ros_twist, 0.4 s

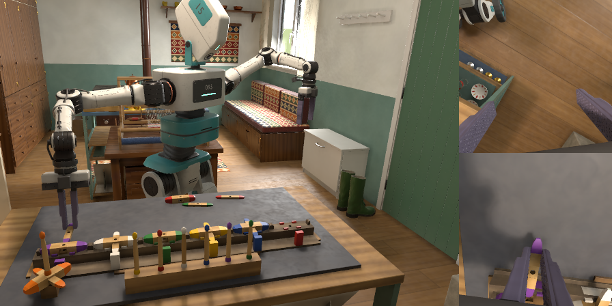R 185 -717 71, 16 -13 -98, 64 77 0, 17. L 440 419 259, 0 0 -100, 0 100 0, 128. Base. Camera 1126 -1214 630, -55 78 -31, 81 58 3

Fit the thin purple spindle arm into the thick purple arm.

right_twist: {linear: {x: 0.079, y: -0.066, z: 0.000}, angular: {x: 0.00, y: 0.00, z: 0.02}}
right_gripper: {position: 0.000}
left_twist: {linear: {x: 0.000, y: 0.000, z: 0.000}, angular: {x: 0.00, y: 0.00, z: 0.00}}
left_gripper: {position: 0.128}
cmd_vel: {linear: {x: 0.000, y: 0.000}, angular: {z: 0.000}}
